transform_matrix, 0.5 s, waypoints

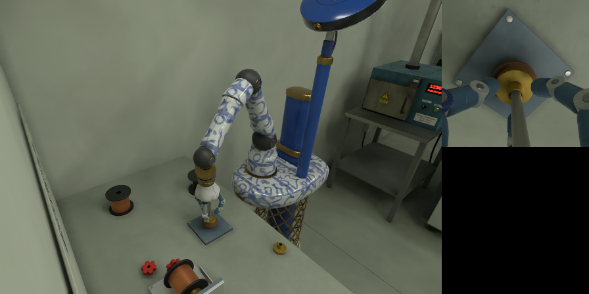R 450 115 74, -8 0 -100, -19 98 2, 39, tips 0 -27 146, 22 14 146, -25 15 146. Base. Camera 888 740 796, -53 -69 -49, -80 61 2
matrix: -0.978 -0.194 -0.077 0.450 -0.195 0.981 0.003 0.115 0.075 0.018 -0.997 0.074; gripper: 0.039; thumb: 0.000 -0.027 0.146; index: 0.022 0.014 0.146; middle: -0.025 0.015 0.146
base: 0.000 0.000 0.000

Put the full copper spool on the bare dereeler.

matrix: -0.980 -0.186 -0.076 0.471 -0.187 0.982 0.003 0.090 0.074 0.017 -0.997 0.173; gripper: 0.106; thumb: 0.000 -0.062 0.147; index: 0.054 0.032 0.147; middle: -0.057 0.033 0.147
